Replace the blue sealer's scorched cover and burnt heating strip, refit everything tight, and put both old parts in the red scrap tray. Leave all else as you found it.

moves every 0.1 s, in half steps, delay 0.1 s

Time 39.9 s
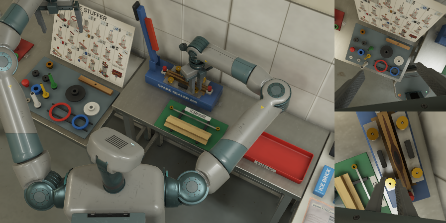C558 R526885521499600500584501554024e590817464 L398815542500600500600500501128e366769465

R508462492500522500500
R520448485500546500500
R548444469500572500500
R574454453500592500500e550480438
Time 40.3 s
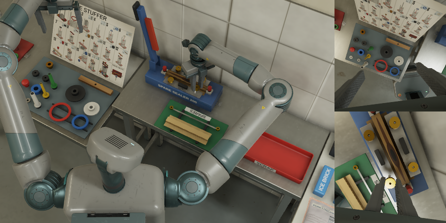C558 R528878519500600500593500536024e592814462 L398815542500600500600500501128e366769465

R593480443500606500500
R602512439498612501500
R595546442498614501500
R583574450497614499500 L499500498
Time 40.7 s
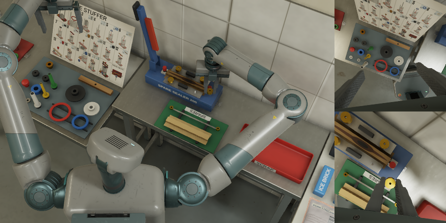C558 R544878510499600500597501477024e603815448 L398815541500600500600500501128e366769465

R563594460499610498500e542544450
R544602470499606498500e529540466
R527594482500592500500e516532482
R513580490500574500500
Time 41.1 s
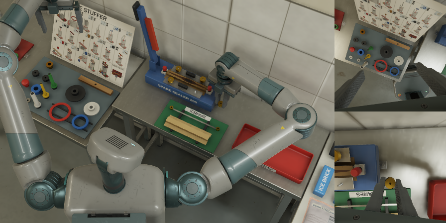C558 R553894505500600500567500426024e609822441 L398815541500600500600500501128e366769465

R505558496500548500500
R498538496
R498520496
R497510497502502499510
